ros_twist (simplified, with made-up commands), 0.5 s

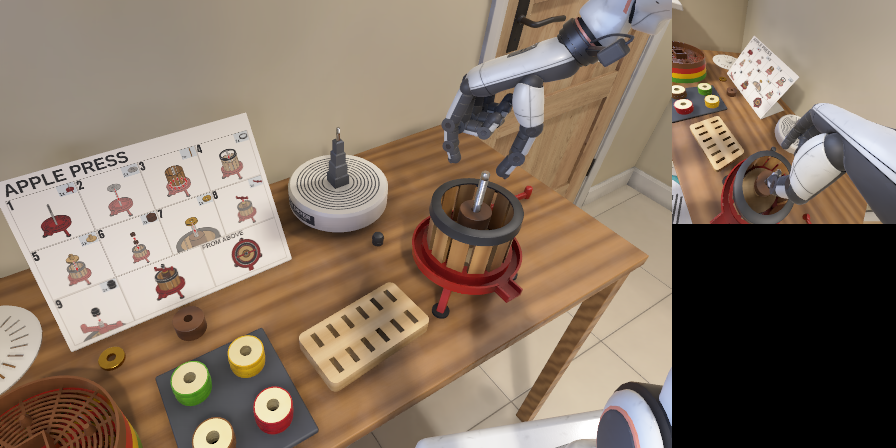R 520 4 281, -14 11 -98, 62 79 0, 35, tips 21 28 176, 21 105 178, 9 62 105, -14 57 93, -30 56 83. Base. Camera -38 317 711, 72 -11 -69, -15 -99 0

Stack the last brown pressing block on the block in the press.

twist: {linear: {x: -0.021, y: 0.241, z: -0.073}, angular: {x: 0.01, y: 0.00, z: 0.07}}
gripper: {position: 0.035}
thumb: {thumb_x: 0.000, thumb_y: 0.000, thumb_z: 0.000}
index: {index_x: 0.000, index_y: 0.000, index_z: 0.000}
middle: {middle_x: 0.000, middle_y: 0.000, middle_z: 0.000}
ring: {ring_x: 0.000, ring_y: 0.000, ring_z: 0.000}
little: {little_x: 0.000, little_y: 0.000, little_z: 0.000}
cmd_vel: {linear: {x: 0.000, y: 0.000}, angular: {z: 0.000}}
